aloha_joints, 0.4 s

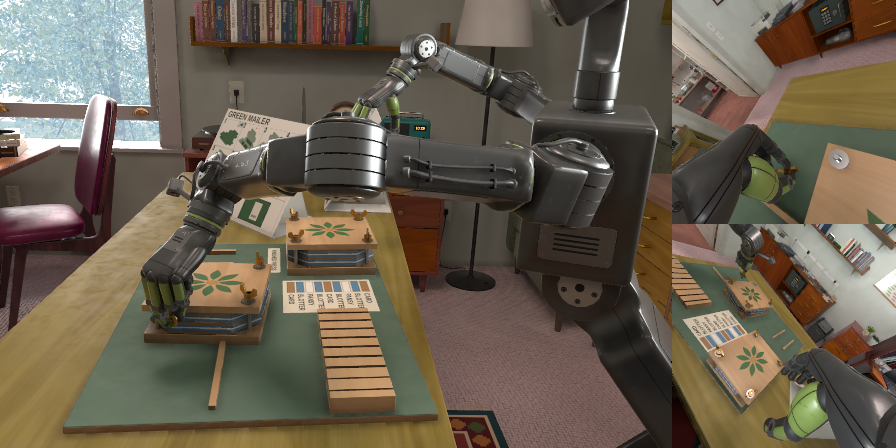R joints 106 64 -80 105 105 -74 -2, 464 -237 270, 0 -1 -100, 69 72 -1, 65, tips 15 7 124, 21 87 125, 4 87 125, -13 87 121, -27 90 109. L joints 104 44 -119 81 69 -86 112, 568 391 86, -1 -1 -100, -28 -96 1, 2, tips 15 -34 124, 16 -58 126, 7 -44 67, -10 -40 59, -21 -41 53. Torso joints 395. Base. Camera 23 1074 508, 36 -88 -31, -92 -38 2
[1.823, 0.776, -2.079, 1.414, 1.200, -1.496, 1.957, 0.03, 0.015, -0.034, 0.124, 0.016, -0.058, 0.126, 0.007, -0.044, 0.067, -0.010, -0.040, 0.059, -0.021, -0.041, 0.053, 1.842, 1.119, -1.402, 1.831, 1.824, -1.293, -0.039, 0.68, 0.015, 0.007, 0.124, 0.021, 0.087, 0.125, 0.004, 0.087, 0.125, -0.013, 0.087, 0.121, -0.027, 0.090, 0.109, 0.395, 0.000, 0.000, 0.000]

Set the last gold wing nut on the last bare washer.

[1.798, 0.548, -2.002, 1.064, 1.281, -1.568, 1.842, 0.00, 0.016, -0.046, 0.121, 0.018, -0.046, 0.122, 0.007, -0.045, 0.063, -0.010, -0.041, 0.057, -0.021, -0.042, 0.051, 1.843, 1.121, -1.401, 1.834, 1.825, -1.293, -0.037, 0.68, 0.015, 0.007, 0.124, 0.021, 0.087, 0.125, 0.004, 0.087, 0.125, -0.013, 0.087, 0.121, -0.027, 0.090, 0.109, 0.395, 0.000, 0.000, 0.000]
